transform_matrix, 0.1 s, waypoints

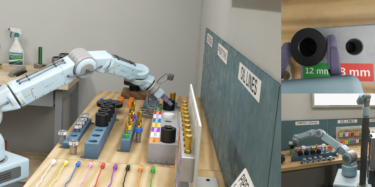R 793 -339 112, 48 -60 -64, -78 -62 0, 63. Base. Camera -974 -1392 563, 81 56 -20, 58 -82 6
matrix: 0.401 -0.783 0.477 0.793 -0.503 -0.623 -0.600 -0.339 0.766 0.001 -0.643 0.112; gripper: 0.063
base: 0.000 0.000 0.000

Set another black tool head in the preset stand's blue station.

matrix: 0.399 -0.783 0.478 0.793 -0.502 -0.622 -0.601 -0.339 0.768 0.000 -0.641 0.113
